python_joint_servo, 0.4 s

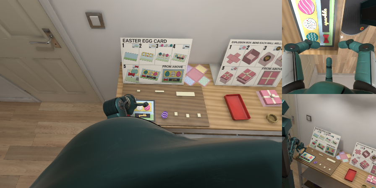R joints -3 -8 127 -31 -92 -135, 361 -41 94, 1 0 -100, -64 77 -1, 57, tips 0 -36 143, 32 18 144, -32 19 144. Torso joints 737. Base. Camera 90 -21 812, 44 -15 -88, -32 -95 0
arm.servo_j([-0.057, -0.135, 2.213, -0.544, -1.601, -2.364])
arm.gripper.move(0.057)
arm.move_thumb(0.000, -0.036, 0.143)
arm.move_index(0.032, 0.018, 0.144)
arm.move_middle(-0.032, 0.019, 0.144)
torso.move(0.737)
base.move(0.000, 0.000, 0.000)

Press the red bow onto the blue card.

arm.servo_j([-0.187, -0.068, 2.348, -0.618, -1.834, -2.387])
arm.gripper.move(0.109)
arm.move_thumb(0.000, -0.063, 0.152)
arm.move_index(0.057, 0.033, 0.152)
arm.move_middle(-0.057, 0.033, 0.152)
